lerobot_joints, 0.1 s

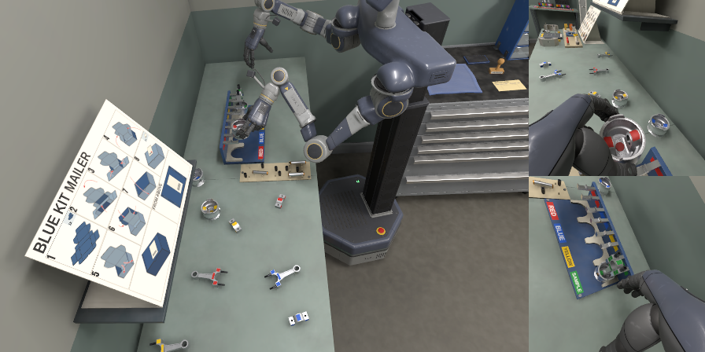R joints 74 80 -56 97 86 -103 -6, 422 -368 241, -24 -11 -97, 87 41 -26, 96, tips 15 -12 123, 21 106 124, 4 106 125, -13 107 122, -28 104 102. L joints -10 51 -41 90 -24 -115 119, 573 38 206, 65 -16 -74, -26 -97 -1, 61, tips 15 -7 125, 24 -84 125, 7 -84 125, -10 -43 56, -22 -42 51. Torso joints 591. Base. Camera 577 1024 1074, -4 -64 -77, -98 17 -9
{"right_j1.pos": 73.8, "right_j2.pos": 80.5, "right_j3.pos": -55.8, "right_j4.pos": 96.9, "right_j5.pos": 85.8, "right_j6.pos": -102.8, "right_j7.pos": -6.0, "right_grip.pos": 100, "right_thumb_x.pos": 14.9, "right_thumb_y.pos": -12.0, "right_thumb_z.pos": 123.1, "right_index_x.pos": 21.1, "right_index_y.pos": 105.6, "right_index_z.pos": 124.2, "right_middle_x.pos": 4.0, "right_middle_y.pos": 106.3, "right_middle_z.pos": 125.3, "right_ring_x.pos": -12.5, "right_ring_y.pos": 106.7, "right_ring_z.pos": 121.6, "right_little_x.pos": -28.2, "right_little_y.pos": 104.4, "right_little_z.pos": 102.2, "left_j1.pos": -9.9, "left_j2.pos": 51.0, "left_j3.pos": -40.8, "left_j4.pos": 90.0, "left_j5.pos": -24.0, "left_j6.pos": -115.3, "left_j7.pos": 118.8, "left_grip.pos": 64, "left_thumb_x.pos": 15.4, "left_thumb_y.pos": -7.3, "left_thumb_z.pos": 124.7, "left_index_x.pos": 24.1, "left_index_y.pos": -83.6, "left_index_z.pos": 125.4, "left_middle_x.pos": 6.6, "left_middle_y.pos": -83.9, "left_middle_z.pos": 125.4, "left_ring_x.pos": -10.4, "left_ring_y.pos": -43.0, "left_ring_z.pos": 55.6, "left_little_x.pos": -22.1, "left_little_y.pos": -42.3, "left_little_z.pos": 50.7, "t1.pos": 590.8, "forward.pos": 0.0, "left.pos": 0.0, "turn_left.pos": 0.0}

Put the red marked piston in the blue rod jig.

{"right_j1.pos": 73.7, "right_j2.pos": 80.6, "right_j3.pos": -55.8, "right_j4.pos": 97.3, "right_j5.pos": 85.8, "right_j6.pos": -102.8, "right_j7.pos": -5.6, "right_grip.pos": 100, "right_thumb_x.pos": 14.9, "right_thumb_y.pos": -12.0, "right_thumb_z.pos": 123.1, "right_index_x.pos": 21.1, "right_index_y.pos": 105.6, "right_index_z.pos": 124.3, "right_middle_x.pos": 3.9, "right_middle_y.pos": 106.3, "right_middle_z.pos": 125.3, "right_ring_x.pos": -12.6, "right_ring_y.pos": 106.7, "right_ring_z.pos": 121.6, "right_little_x.pos": -28.2, "right_little_y.pos": 104.3, "right_little_z.pos": 102.2, "left_j1.pos": -9.6, "left_j2.pos": 50.9, "left_j3.pos": -40.8, "left_j4.pos": 90.5, "left_j5.pos": -24.0, "left_j6.pos": -115.4, "left_j7.pos": 118.7, "left_grip.pos": 49, "left_thumb_x.pos": 18.5, "left_thumb_y.pos": -38.5, "left_thumb_z.pos": 120.4, "left_index_x.pos": 22.8, "left_index_y.pos": -68.6, "left_index_z.pos": 124.1, "left_middle_x.pos": 6.3, "left_middle_y.pos": -70.0, "left_middle_z.pos": 122.5, "left_ring_x.pos": -10.6, "left_ring_y.pos": -43.3, "left_ring_z.pos": 55.5, "left_little_x.pos": -21.7, "left_little_y.pos": -42.2, "left_little_z.pos": 50.6, "t1.pos": 590.9, "forward.pos": 10.9, "left.pos": -35.6, "turn_left.pos": -1.0}
